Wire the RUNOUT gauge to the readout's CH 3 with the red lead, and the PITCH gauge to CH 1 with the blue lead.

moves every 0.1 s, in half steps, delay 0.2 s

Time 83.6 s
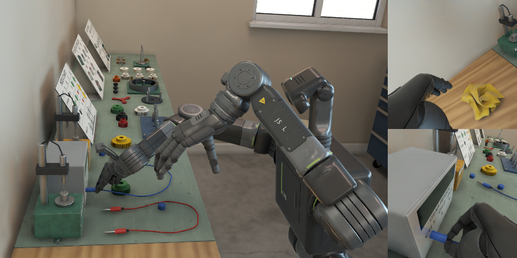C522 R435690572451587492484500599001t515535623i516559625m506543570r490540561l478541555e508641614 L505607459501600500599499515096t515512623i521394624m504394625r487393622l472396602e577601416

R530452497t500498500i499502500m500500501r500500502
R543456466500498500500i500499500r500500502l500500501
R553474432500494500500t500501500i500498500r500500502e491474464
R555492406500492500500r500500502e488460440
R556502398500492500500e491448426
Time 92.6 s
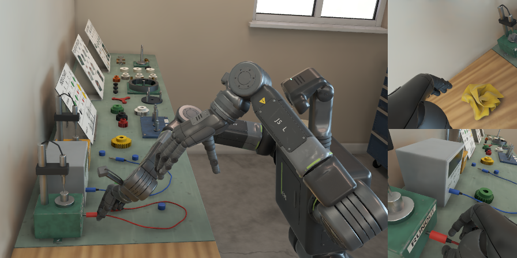C522 R444691537451587493485500599007t515531624i515563625m507544574r490540566l479539559e505632583 L505607459500600500599500515096t515512623i521394624m504394625r487393622l472396602e577601416

Rt500503500i500496500
Rt500503500
Rt500504500i500501500
Rt500504499i501494498m500500499
Rt501512496i502485495m500500497r500500497l500500498
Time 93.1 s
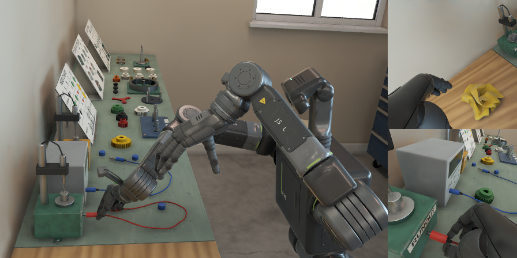C522 R444690537451587493485500599001t515535624i516559626m507544575r490540566l479539560e506632583 L505607459500600500599500515096t515512623i521394624m504394625r487393622l472396602e577601416

Rt502513495i503483494
R496496502t502514495i503485494m500500497r500500497l501500497
R492496500t502517493i504481492m500500497r500500497
R484494497t502520492i504478490m500500497r500500497l501500498
R478496497t503523490i505476488m500500497r500500497l500500498
R472494497t504526488i506472486m500500497r500500497l500500498
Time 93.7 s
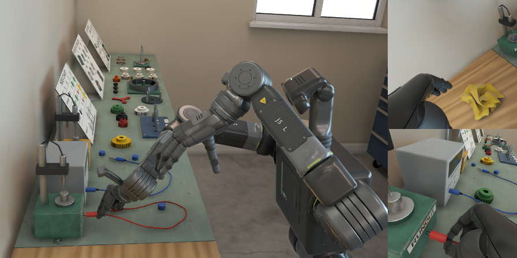C522 R444690537451587493485500599000t515538623i516555625m507544570r490540562l479539556e506632582 L505607459500600500599500515096t515512623i521394624m504394625r487393622l472396602e577601416

R472494495t504529486i506470483m500500497l500500498
R476494495i506469483m500500497r500501498l500501498
R476494495t505529486m500500497l500501498
R476494497498498504500r499501498
Ri507467482m500501498r499501499l500501499
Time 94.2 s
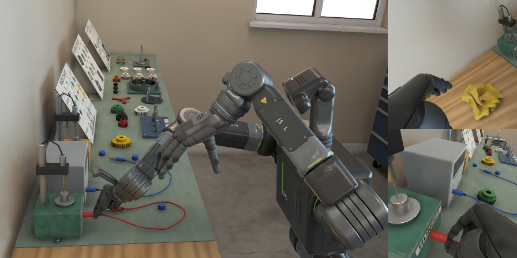C522 R441690536452587493485499599000t514540623i516555625m507544565r491540558l479540553e506633579 L506607459500600500599500515096t515512623i521394624m504394625r487393622l472396602e577601416

hold
Rr500502499l500501499
hold
R484496499t504525488i506470485m500500501r500501500
R494496504t503510495i503486493m500501503r500499502l500499501
R500498504t501492500i500505499m500497507r500498507l501498506
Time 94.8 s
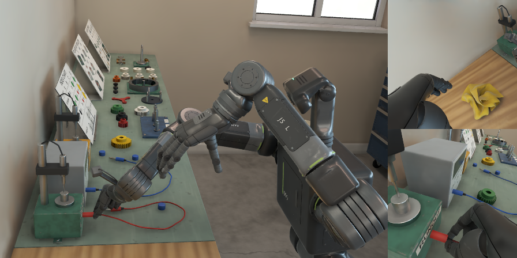C522 R441690536452587493485500599000t514540623i516556626m507545563r490543556l478542551e506633579 L506607459500600500599500515096t515512623i521394624m504394625r487393622l472396602e577601416

R502496504t501486501i499512500m500497507r500498508l501498505
R504492502t501486502i499514501m499499507r500499506l500499503
R510488504t500491501i499511500r500500502l500500502
R518478505t500498500i500503500m500500502r500500502
R522464507i500499500m500500501l500500502
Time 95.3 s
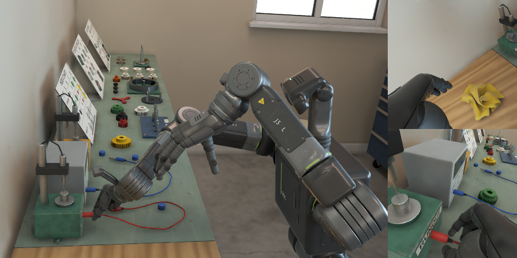C522 R441690536451587492484500599014t515526624i515568625m506543572r490540565l478539556e505632582 L504607458501600500599499515096t515512623i521394624m504394625r487393622l472396602e577601416

R529460519500498500500l500500502
R540468543500494500500
R546484566500490500500
R545502578500486500500
R539512571500488498500
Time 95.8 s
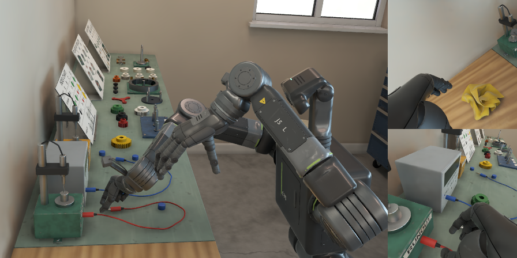C522 R448683542451586491482500598015t515526624i515569625m506543574r490540566l478539559e507626593 L505607458500600500599500515096t515512623i521394624m504394625r487393622l472396602e577601416

R532512557500490498500
R521506535
R511502518500498500500
R504500504
hold
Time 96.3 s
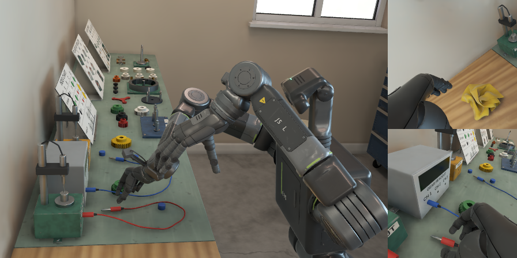C522 R456685555452587487473500596015t515526624i515568625m506543574r490540566l478539559e509625608 L505607459500600500599500515096t515512623i521394624m504394625r487393622l472396602e577601416

hold
R496516512
R489536520
R485550521
R489548516500498500500
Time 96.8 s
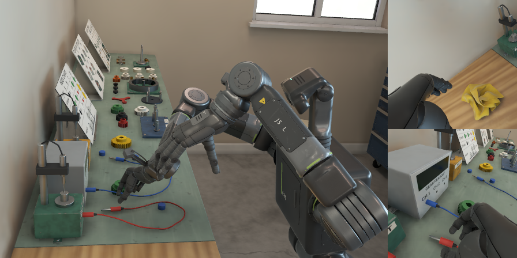C522 R455687556452587487474500596015t515526624i515568625m506543574r490540566l478539559e509627609 L505607458500600500599500515096t515512623i521394624m504394625r487393622l472396602e577601416

R496542510
R500532506
R502518502
hold
Ri500499500
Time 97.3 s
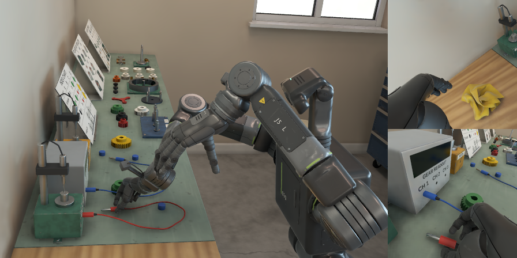C522 R453698559452587487473500596015t515526624i515568625m506543574r490540566l478539559e508632610 L505607459500600500599500515096t515512623i521394624m504394625r487393622l472396602e577601416

Rt500505499i501494499m500500499r500500499l501500499
Rt500510498i501489497m500500497r500500497l501500497
Rt501516496i502484495
Rt501515495i502486495m500500497r500500497l501500497
Rt500510497i501491497m500500497r500500497
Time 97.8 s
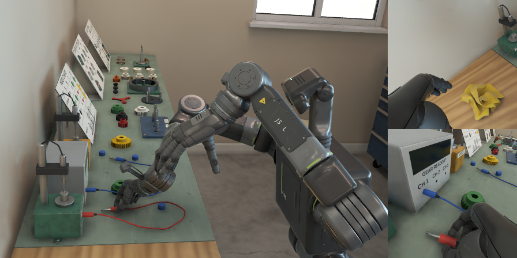C522 R453699559452587487473500596002t516534622i517559623m506543571r490540564l479539557e508632610 L505607459500600500599500515096t515512623i521394624m504394625r487393622l472396602e577601416

Rt500503500i500496500m500500497r500500497l500500498
R500484502t499501500i499498500m500500497r500500497l500500498
R500462502t500503500i500496500m500500497r500500497l500500498
R500434508t500505499m500500497r500501497l500501498
R497414518500502500500i501495499m500500497l500501498
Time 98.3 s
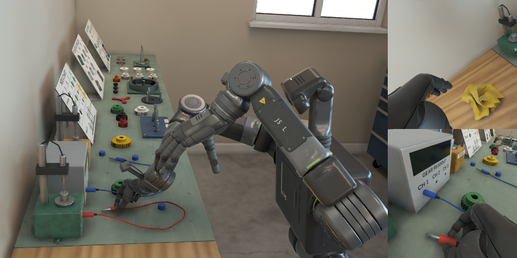C522 R453696559452587487473500596003t516533623i516559624m506543567r490540559l479540553e508631610 L505607459500600500599500515096t515512623i521394624m504394625r487393622l472396602e577601416

R492416542500504500500t501506499i501494499m500501498
R483438571500508500500i501494498r499501499l500501499e524468549
R479464597500510500500t501507499i501494498m500501499e530482563
R474486607500510500500t500507498i501493498m500501499r500501499l500501499
R474494611500510502500r500501499
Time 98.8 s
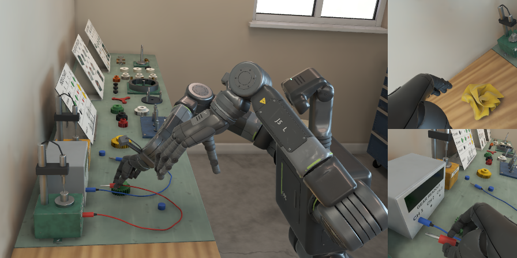C522 R450680571452587489477500597003t516534624i516559624m506544563r490541557l478541551e513622620 L505607459500600500599500515096t515512623i521394624m504394625r487393622l472396602e577601416

R474500611500510502500r500502499
R472508601500510500500
R469528585500508500500
R472544559
R477550529t501509498i501492498
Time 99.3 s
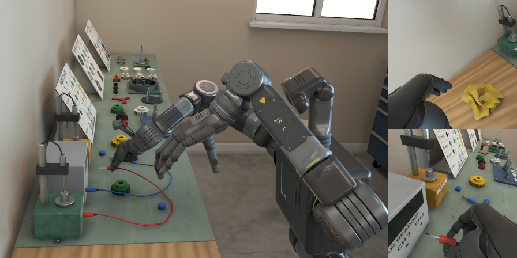C522 R443682597451587492485500599003t516534624i516559625m506545563r490543556l478542551e520626634 L505607459500600500599500515096t515512623i521394624m504394625r487393622l472396602e577601416

R486536505
R496518498502502500500t501507498
hold
hold
Ri501493497
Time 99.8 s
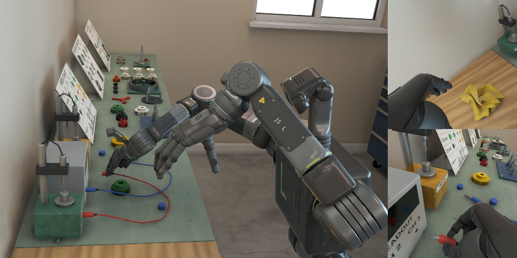C522 R439689601451587494486500599003t516534624i516559625m506545562r490543556l478542551e519630634 L505607459500600500599500515096t515512623i521394624m504394625r487393622l472396602e577601416

R500498500
R490496498
R480496495500502498500
R476496493
R480496495
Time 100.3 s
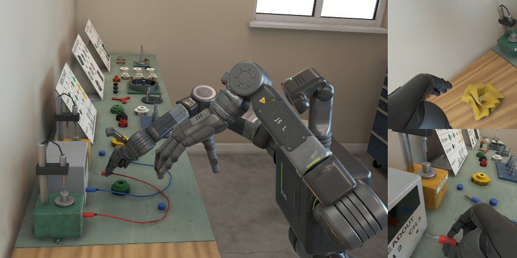C522 R436689600451587494487500599003t516534624i516558624m506545563r490543556l478542551e518630632 L505607459500600500599500515096t515512623i521394624m504394625r487393622l472396602e577601416

R486496497
R492496500
hold
R500496500
hold
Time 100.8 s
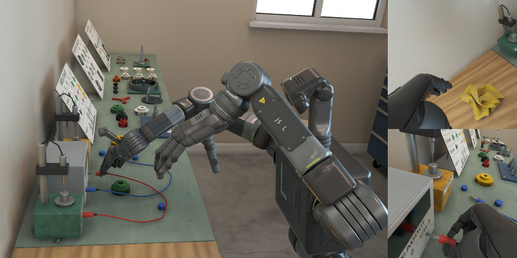C522 R433689600452587494487500599003t516534624i516558624m506545563r490543556l478542551e516630629 L505607459500600500599500515096t515512623i521394624m504394625r487393622l472396602e577601416

hold
hold
R496498500t502513496i502489496m500500501l500500501
R490498498t502518494i502484494
R486498496
R486496496i503484494
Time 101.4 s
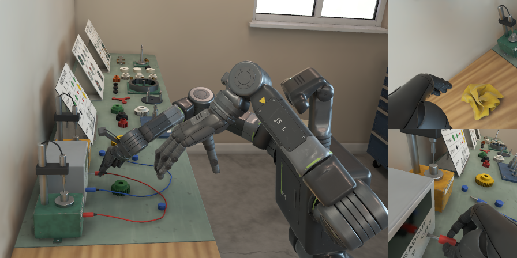C522 R432689599452587494487500599002t516535624i516558624m506545563r490543556l478542551e515631628 L505607459500600500599500515096t515512623i521394624m504394625r487393622l472396602e577601416

R488496496i503483494m500500499
R488496496t504521491i504479491
R490498496t504525489i504475488
R492498498t505528487i506472486
Rt505531485i506469483l501500500
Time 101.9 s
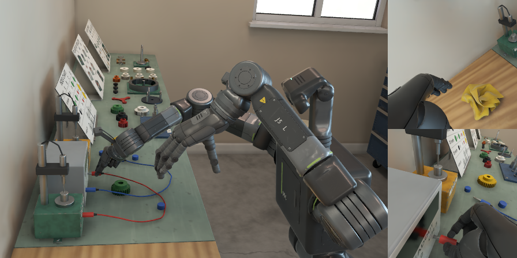C522 R430689599452587495488499599000t515536623i516558625m507545562r490543556l478542551e514631626 L505607459500600500599500515096t515512623i521394624m504394625r487393622l472396602e577601416

Rt506534482i507466480
Rt507536480i508464478
Rt507537480i508463478
hold
Rt503519492i504480491
R498498500t500499500i500499500
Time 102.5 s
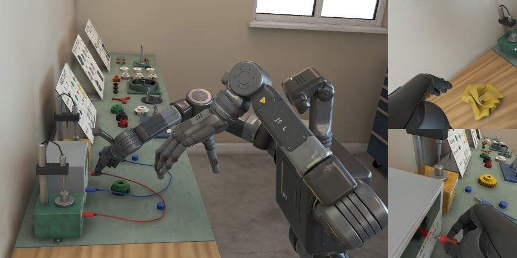C522 R429689599452587495488499599000t515538623i516558625m507545562r490543556l478542551e514631626 L505607459500600500599500515096t515512623i521394624m504394625r487393622l472396602e577601416

R500498500t500499500i499500500
R502498500t500499500i499501500
R508500502t501499500i500502500
R518502505498498502500t501498500i500502500e508492512
R526504505498496502500t500493500i499506500m500499504r500498503l500498502
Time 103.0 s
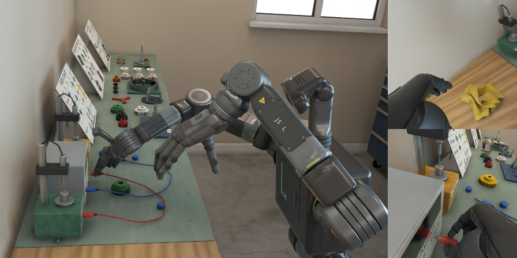C522 R429689599452587494487500599003t515535624i516560625m507545562r490543556l478542551e514631626 L505607459501600500599499515096t515512623i521394624m504394625r487393622l472396602e577601416

R530504505498494502500t500492500i499507499r500497504l501498503
R524502505t500495501i500504500m500499508r500498507l500498505
R514500503m500500504l500500504
Rm500500503r500500504l500500502
Rm500500502l500500502
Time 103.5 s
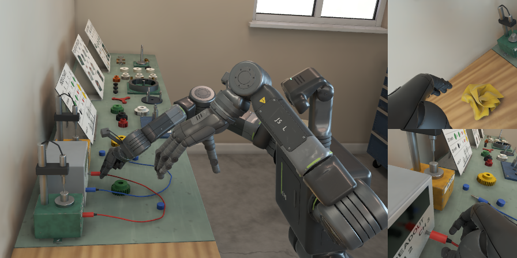C522 R434690600451587492484501599013t515527624i515567625m507543569r490540563l478539556e517630631 L505607459500600500599500515096t515512623i521394624m504394625r487393622l472396602e577601416

Rr500500502
Rt500504500i499498500m500500504r500500502l501500503
R498498502t500506500i500496500
R496498502i500496500
Rt500505500i500495500
Rt500505500i500495500
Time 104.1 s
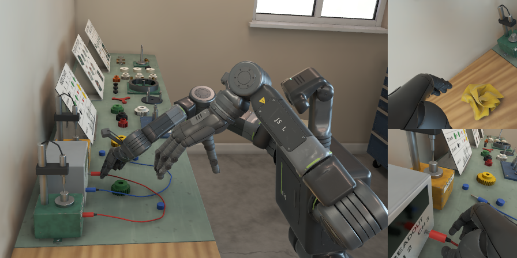C522 R434690600451587492485501599008t515531625i515565625m507543574r490540566l479539560e517630631 L505607459500600500599500515096t515512623i521394624m504394625r487393622l472396602e577601416

Rt500505500i501495500
Rt500500499i501495500
Rt500502499i500498500
Rt501511496i501490496m500500499r500500499l500500499
Rt502518494i502486494m500500497r500500497l500500497
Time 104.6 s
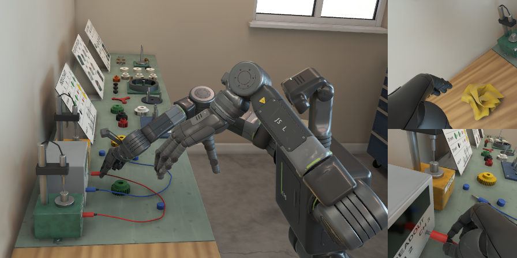C522 R434690600451587492485501599001t515535625i516559626m507543574r490540566l479539560e517630631 L505607459500600500599500515096t515512623i521394624m504394625r487393622l472396602e577601416

hold
Rt502517494i503485494m500500497r500500497l501500497
R498496498t503522491i504480491m500500497r500500497
R494496498t503524489i504477489m500500497r500500497l501501498
R488494496t504527487i505474487m500500497r500500497l500500498
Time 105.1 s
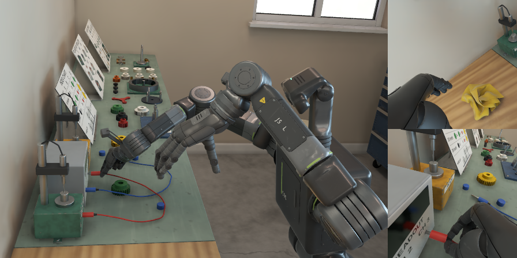C522 R434691600451587492485501599000t515539623i516556625m507543571r490540563l479540556e517630631 L505607459500600500599500515096t515512623i521394624m504394625r487393622l472396602e577601416

R482494491t505530485i506472485m500500497r500500497l500500498
R474494487m500500497l500500498
R469492485500498504500t505529485i506471484m500500497r500501498l500501498
R468494487m500500497l500501498
R474494487
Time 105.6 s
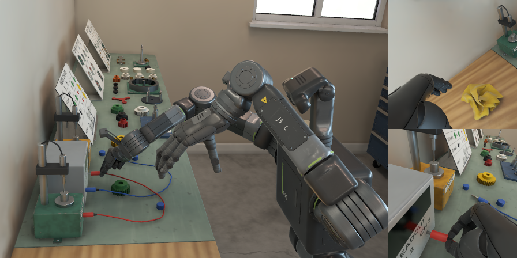C522 R432690599452587492485500599000t514541623i516556625m507544566r490540559l479540553e515631628 L506607459500600500599500515096t515512623i521394624m504394625r487393622l472396602e577601416

R478490487m500501498r499501499l500501499
hold
R478492489
Rr500501499
hold
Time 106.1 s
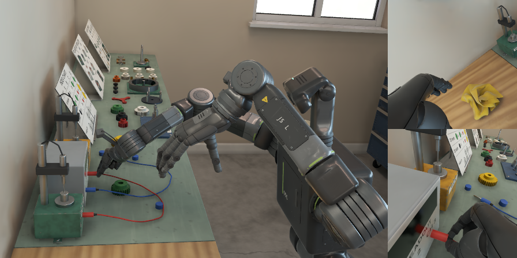C522 R431690599452587493486500599000t514541623i516557625m507545563r490542556l478542551e514631626 L506607459500600500599500515096t515512623i521394624m504394625r487393622l472396602e577601416

R480492489i506471485
R488494498t504519491i504479490m500500502r500500502l500499501
R498494504t502500499i501497498m499499507r500499504l501498505
R500494506t501486501i499509500m499500507r500500506
R502494502t501484501i499512501m499499508r500499504l501499506
R506490500t501485501i499512501m500500505r500500502l500499504
R514486503t500494501i499505501m500499503r500500502
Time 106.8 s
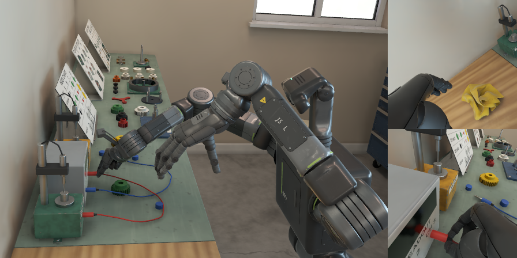C522 R431690599450586492485500599004t514534623i516562624m506544569r490542561l479540556e515630628 L505607459501600500599499515096t515512623i521394624m504394625r487393622l472396602e577601416

R520470507t500500501i500501500m500500502r500500502
R524460511t500502500i500498500m500500501r500500502l500500501
R527460533500504498500
R530468559500510496500r500499501
R529486581500514494500r500499501
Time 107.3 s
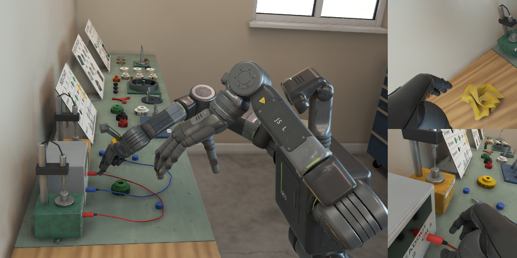C522 R434684601450586492484500599015t515526624i515569625m506543574r490541565l478539559e519628633 L505607459500600500599500515096t515512623i521394624m504394625r487393622l472396602e577601416

R525498593500516492500
R522508599500516492500r500500501
R522508599500516492500
R523508595502516492500e529506535
R521506589502516494500e525506529
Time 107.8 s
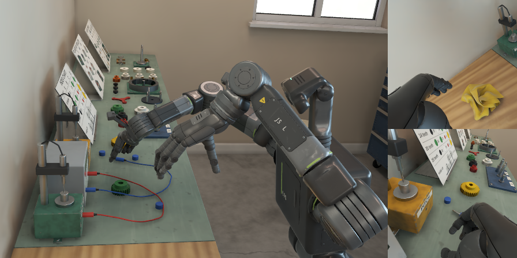C522 R441683622455589498497501600015t515526624i515568625m506543574r490540566l478539560e527629644 L505607459500600500599500515096t515512623i521394624m504394625r487393622l472396602e577601416

R517504573500512496500e523504519
R514506557500510496500
R507500530
hold
hold
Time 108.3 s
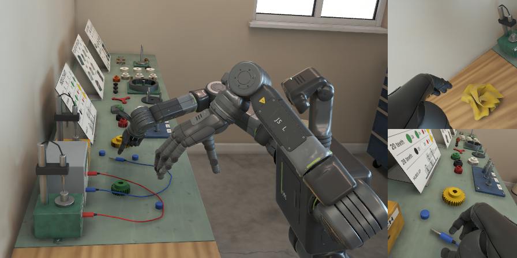C522 R445685641459591503508500600015t515526624i515568625m506543574r490540566l478539560e532630649 L505607459501600500599499515096t515512623i521394624m504394625r487393622l472396602e577601416

hold
hold
hold
R502498496
hold
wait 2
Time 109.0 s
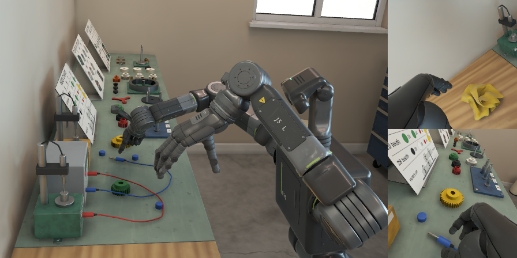C522 R445685641459591503508500600015t515526624i515568625m506543574r490540566l478539560e532630649 L505607459500600500599500515096t515512623i521394624m504394625r487393622l472396602e577601416

R500506506500506500500
R498518514500512500500
R495532520500516500500
R495538520500516500500
R497538514500512500500
R500532506
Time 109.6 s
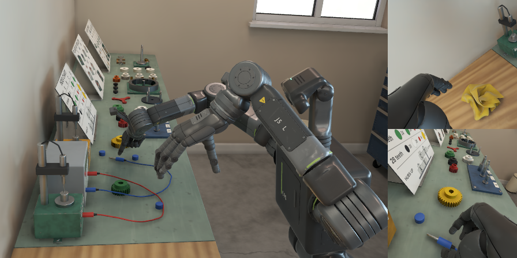C522 R444690644460591506516500599015t515526624i515568625m506543574r490540566l478539560e529632647 L505607459500600500599500515096t515512623i521394624m504394625r487393622l472396602e577601416

R502528500
R502524498
R502514498
hold
R502500500
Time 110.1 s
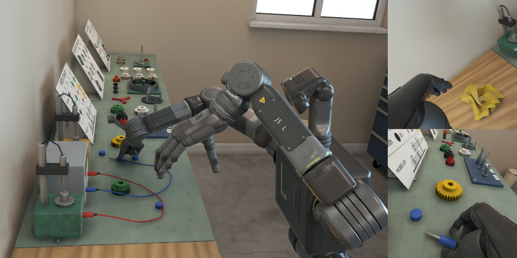C522 R444698645460591508520500598015t515526624i515568625m506543574r490540566l478539560e528635646 L505607459500600500599500515096t515512623i521394624m504394625r487393622l472396602e577601416

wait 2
Rt500504500i500495500
hold
Ri500495500
Rt499504500i500494500
Ri500494500
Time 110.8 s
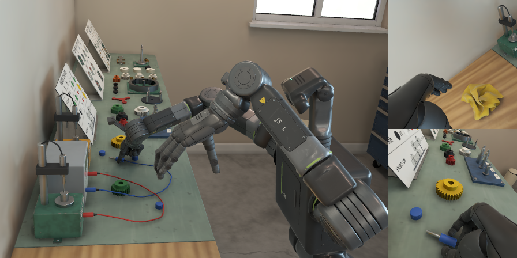C522 R444698645460591508520500598009t516530624i515564626m506543574r490540566l478539560e528635646 L505607459500600500599500515096t515512623i521394624m504394625r487393622l472396602e577601416

Rt500503500i501494499
Rt500504500i501493500
Rt500503499i501495499
Rt501510497i502489496m500500498r500500498l501500498
Rt501517494i503482492m500500497r500500497
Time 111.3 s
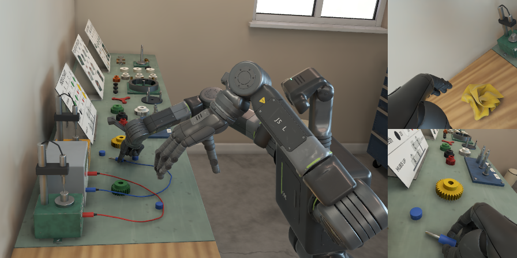C522 R444698645460591508520500598004t515532625i516558627m506543574r490540566l478539560e528635646 L505607459500600500599500515096t515512623i521394624m504394625r487393622l472396602e577601416

R502486500t502520493i503481492m500500497r500500497l501501497
R502462500t502520493i503481492m500500497r500500497
R494444492500492500500t502517495i503484494m500500497r500500497l501500497
R483446479500478500500t501511497i502490497m500500497r500500497l500500498
R473464469500468500500t501509497i501492497m500500497r500500497l500500498
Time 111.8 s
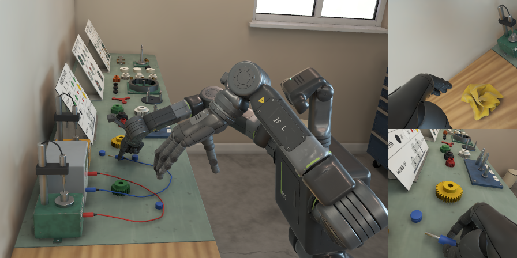C522 R443693645460591507518500598002t515533624i516557625m506544570r490540562l479540556e529633647 L505607459501600500599499515096t515512623i521394624m504394625r487393622l472396602e577601416

R467484465500464500500t501508498i501491497m500500497r500500497l500500498
R469496469500466500500m500500497l500501498
R477502477500472500500m500500497r500501498l500501498
R487500486500482502500
Rt501509497m500501498l500501499
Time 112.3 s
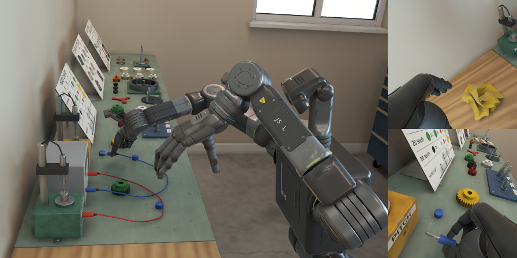C522 R436689637460592496491500600003t515533624i516557626m506544565r490541558l479540552e528632646 L505607459500600500599500515096t515512623i521394624m504394625r487393622l472396602e577601416

Rm500501498r499501499l500501499
hold
R502498498
R500498498r500501499
R490498498500498498500
R480500497500494498500
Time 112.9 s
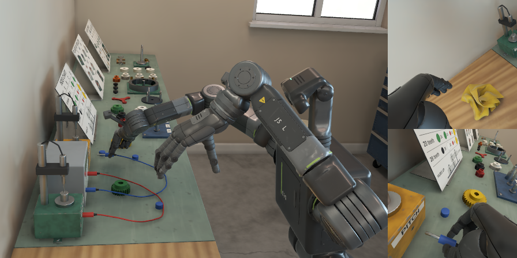C522 R435689637460591495487500599004t515533624i516557626m506545563r490542556l478542551e528632647 L505607459500600500599500515096t515512623i521394624m504394625r487393622l472396602e577601416

R474500497
R478498497e483492479
R482496495e485494481
R486494497
R490496498
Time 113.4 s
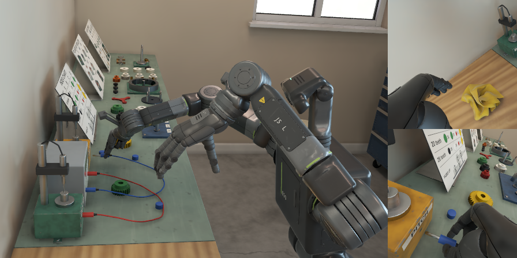C522 R430690636461592494485500599004t515533624i516557626m506545563r490542556l478542551e525631642 L505607459500600500599500515096t515512623i521394624m504394625r487393622l472396602e577601416

R492494500
hold
hold
R502498498
hold
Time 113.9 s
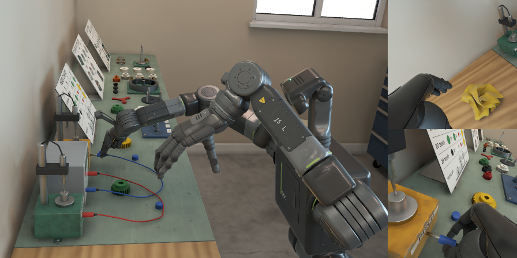C522 R427689636461592494485500599004t515533624i516558626m506545563r490542556l478542551e524632641 L505607459500600500599500515096t515512623i521394624m504394625r487393622l472396602e577601416

hold
R496496498t502514496i502486495m500500501
R492496498t502519494i503482493
R486496494i504481492
R486498494m500500499
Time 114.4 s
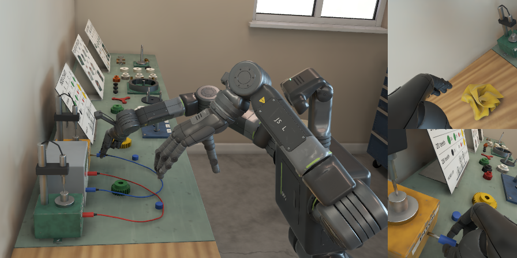C522 R426689635461592494485500599003t515533624i516557626m506545563r490542556l478542551e523632640 L505607459500600500599500515096t515512623i521394624m504394625r487393622l472396602e577601416

R486496492t502518494i502480492r500501500
R488496490t502522492i500476489
R490496492t503526489i503473487
R494496496t505530486i506469484
R494496496t506533484i507466481
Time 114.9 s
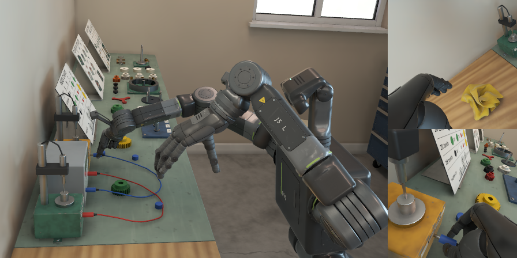C522 R424689635461592494485500599002t515534624i516558626m507545562r490543556l478542551e521633637 L505607459500600500599500515096t515512623i521394624m504394625r487393622l472396602e577601416

Rt506536481i508462477
Rt507537480i509461476
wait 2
R498498498t503520493i504478491
R500498498t500499500i500499500
Rt500499500i500501500
R504498498t500499500i499501500
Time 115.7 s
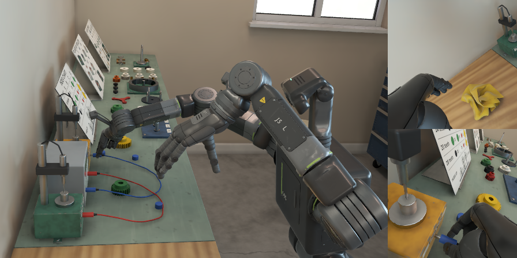C522 R423689635461592494485500599002t514535624i516559626m507545562r490543556l478542551e520633637 L505607459500600500599500515096t515512623i521394624m504394625r487393622l472396602e577601416

R514500501500500506500t501499499i500501499
R526502503500500512500t500498499i500501499
R532502505497500516500t500493500i499506499m500499504r500498503l500499503
R530500505497500516500t500494501i499507499r500499503
R520500503498500510500i500505500m500499508r500498506l501498506
